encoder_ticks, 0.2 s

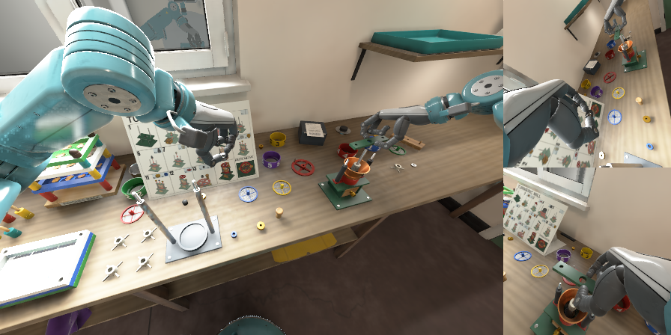R joints 88 63 -68 73 114 -68 -13, 572 -352 221, -15 38 -91, 90 44 4, 10, tips 18 29 107, 18 63 108, 6 45 63. L joints 94 33 -60 127 68 -95 56, 435 61 286, 3 -2 -100, -86 50 -4, 6, tips 18 -32 107, 18 -60 108, 7 -45 62. Torso joints 266. Base. Head 0 45. Camera 166 0 524, 71 0 -71, 0 -100 0
3049,2764,1278,2884,3342,1270,1898,10,18,29,107,18,63,108,6,45,63,3119,2420,1370,3492,2827,967,2690,6,18,-32,107,18,-60,108,7,-45,62,266,0,0,2048,2048,2560

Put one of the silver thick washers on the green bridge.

3058,2769,1259,2872,3356,1271,1881,0,18,34,104,20,54,104,6,44,64,3119,2420,1371,3493,2828,967,2690,0,17,-35,104,18,-55,106,6,-45,62,266,0,0,2048,2049,2560
